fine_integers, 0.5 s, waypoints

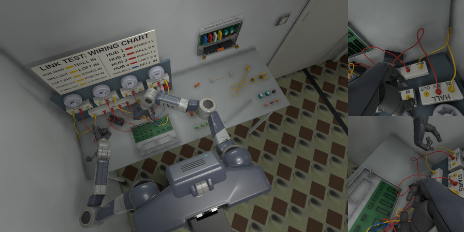R 535 122 218, -2 -17 -98, 8 98 -18, 13, tips 17 27 106, 18 67 108, 6 43 74, -10 40 66, -22 39 60. L 565 411 240, 97 24 0, -6 25 97, 16, tips 15 -25 125, 15 -69 126, 7 -44 74, -10 -40 66, -21 -39 59. Base. Camera 17 76 1474, 34 -10 -93, -34 -94 -3
53492,12204,21782,-1261,-31103,2739,1304,1687,2705,10624,1760,6694,10773,633,4325,7419,-997,4003,6582,-2160,3933,5981,56540,41102,24008,8657,14692,11963,1600,1491,-2511,12455,1461,-6872,12566,657,-4350,7420,-1001,-4013,6632,-2144,-3917,5950,0,0,0

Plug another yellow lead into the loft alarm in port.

53428,12206,21771,-1433,-31136,2636,1381,1689,2699,10625,1758,6688,10743,635,4333,7335,-1010,3997,6512,-2126,3933,5907,56485,41083,24021,8662,14690,11968,1625,1499,-2476,12448,1446,-6819,12557,650,-4273,7381,-1013,-3998,6556,-2114,-3868,5902,-1438,-4605,374
